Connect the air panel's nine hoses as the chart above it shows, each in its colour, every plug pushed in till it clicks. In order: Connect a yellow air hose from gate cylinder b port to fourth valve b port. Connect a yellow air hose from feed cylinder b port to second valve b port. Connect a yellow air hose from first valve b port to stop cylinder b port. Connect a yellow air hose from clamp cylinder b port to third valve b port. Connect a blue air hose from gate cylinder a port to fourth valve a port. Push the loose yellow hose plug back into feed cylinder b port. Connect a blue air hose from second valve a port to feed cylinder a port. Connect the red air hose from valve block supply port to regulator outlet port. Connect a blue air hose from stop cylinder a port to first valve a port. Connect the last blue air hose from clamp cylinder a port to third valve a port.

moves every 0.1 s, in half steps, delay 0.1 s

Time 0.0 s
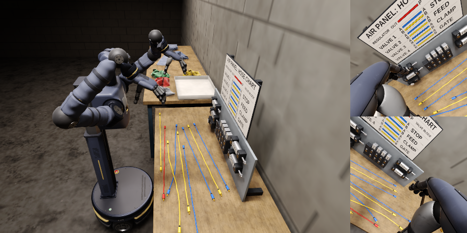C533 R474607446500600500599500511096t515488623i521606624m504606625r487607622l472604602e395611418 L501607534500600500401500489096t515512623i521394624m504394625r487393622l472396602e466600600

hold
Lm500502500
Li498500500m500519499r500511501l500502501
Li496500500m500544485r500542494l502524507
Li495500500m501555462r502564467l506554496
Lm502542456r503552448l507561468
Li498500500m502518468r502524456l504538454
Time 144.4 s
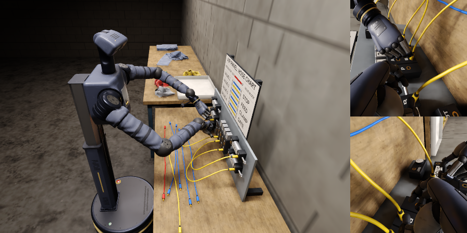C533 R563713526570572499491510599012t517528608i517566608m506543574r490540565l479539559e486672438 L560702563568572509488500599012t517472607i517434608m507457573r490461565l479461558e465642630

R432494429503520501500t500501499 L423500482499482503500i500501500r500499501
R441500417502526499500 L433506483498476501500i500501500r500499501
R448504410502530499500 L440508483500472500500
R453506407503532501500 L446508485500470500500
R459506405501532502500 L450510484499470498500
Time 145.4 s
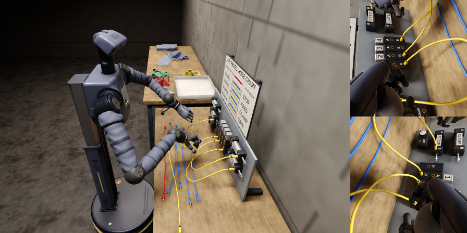C533 R536713479561573469540505591010t517529606i517565608m506544574r490540566l479539559e452679404 L528706555557574536445501584011t517472606i517435608m507457575r490460566l478461559e450666628

R470512403500532500500 L459518483500470500500
R472512402502532499500 L461520482501470502500
R472512402502532499500 L461520482501472502500
R472512402502532499500 L461520482500472500500
R475512403503532501500 L462520484500472500500
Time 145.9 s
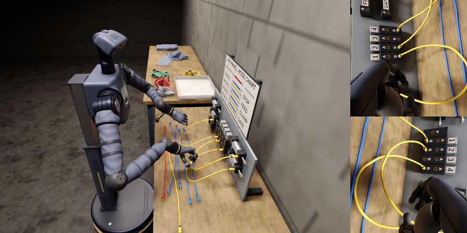C533 R528716452550573454565503576010t517529606i517565608m506544574r490540566l479539559e437674393 L517711551545575549425501566011t517472606i517435608m507457575r490460566l478461559e448678617

R475514403501534502500 L463520483498470501500
R476514402500534500500 L463522483499470503500
R476516402502532499500 L465524482501470502500
R475516400502532499500 L465526482500470500500
R475518400502534499500 L465526482500470500500e493530450
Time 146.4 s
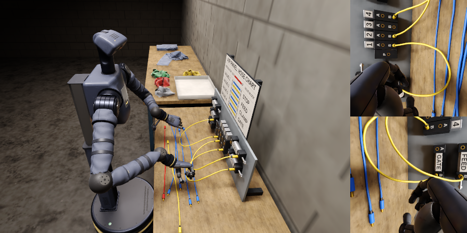C533 R521720424535575443585501553010t517529606i517565608m506544574r490540566l479539559e426664385 L507717547529576559410501543011t517472606i517435608m507457575r490460566l478461559e446689604

R476520402502536499500 L466526483501470502500
R477522403501536502500e482474486 L467528485499470503500
R479524402501536502500 L466532483498468501500
R480528404502536499500 L468536482500468500500e471532443
R480532411502534499500 L472538485500468500500e460532440
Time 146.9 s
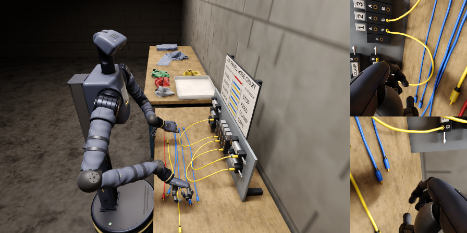C533 R514726397514576436597500523010t517529606i517565608m506544574r490540566l479539559e420659382 L497725543510576564401501515011t517472606i517435608m507457575r490460566l478461559e441697590

R482534422502532499500 L475540487498470501500
R488534444500524500500 L480540491498478501500
R492534465500516500500 L488538496500488500500
R498520485500508500500 L496524498500494500500
R500508496
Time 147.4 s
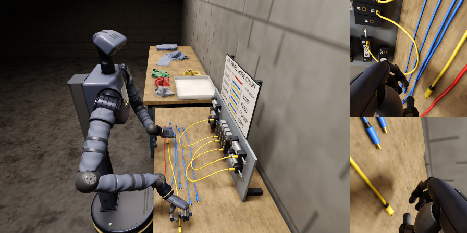C533 R510735381500577436600500500010t517529606i517565608m506544574r490540566l479539559e418663384 L491735540497577564400500495011t517472606i517435608m507457575r490460566l478461559e435701581

R500500500
hold
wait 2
L498498501
L496496500
hold
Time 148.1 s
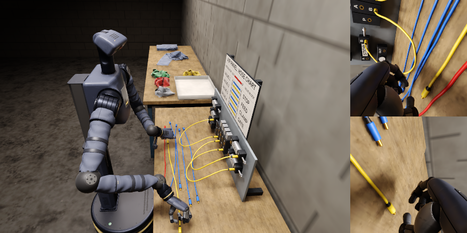C533 R510736381500577436600500500010t517529606i517565608m506544574r490540566l479539559e418663384 L491735540497577564400500494011t517472606i517435608m507457575r490460566l478461559e435701581

hold
hold
R500524496497500499500 L501526506503500501500t500499500i500501500
R501548490493500500500 L501548513507498500500t501494498i501506498m500500498r500500499l501500499
R500554493 L500552512507498500500t500498499i500502499m499500500r499500500l501500500
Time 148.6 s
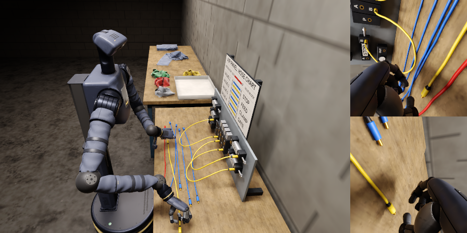C533 R510739380500576435600500500010t517529606i517565608m506544574r490540566l479539559e418667386 L490739541496576565400500494010t517471606i517435608m507457574r490460566l478461559e434701581

R501542497496498500500 L500542504504498500500t500493497i501507497m500500498r500500498l500500498
R500532500496498500500 L499534503503500501500t500501500i500501500m500500501r500500501l500500501
R500524500497500499500 L498524501t501497499i501505499m500499498r500500498l500500499
L500512500500500500500t500503502i499496502m500499501r500500501l500500501
R498506501 Lt500503502r500500501
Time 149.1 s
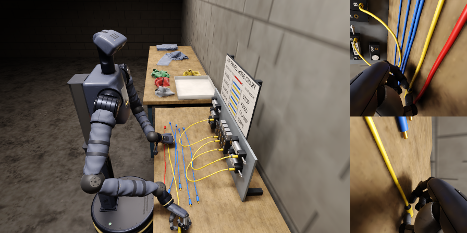C533 R510748379501573432600500500010t517529606i518565607m506544574r490540566l479539559e418673391 L491748542496573568400500493003t517467604i519441606m506457573r490460565l479461559e433701580

L500504500i499496502m500500502
Lt501503503
Ri500499500 Lt501501502i500501501
Rt501504500i501495500 Lt501497501i501504500
Lt501496500i501505500
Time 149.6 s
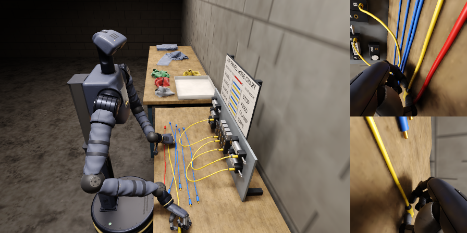C533 R510748379501573432600499500010t517529606i518565607m506544574r490540566l479539559e418673391 L491748542496574568400500493006t517468606i518438608m506456574r490460566l478461559e433701580

Rt501504500 Li501505500
Ri500495500 Lt501499500i500501500
Rt500502500 Lt502491495i502509495m500500498r500500498l501500499
Rt500497500i500495500 Lt503482489i503517489m500500497r500500497l501500497
Rt500499500i500499500 Lt504477486i504521486m500500497
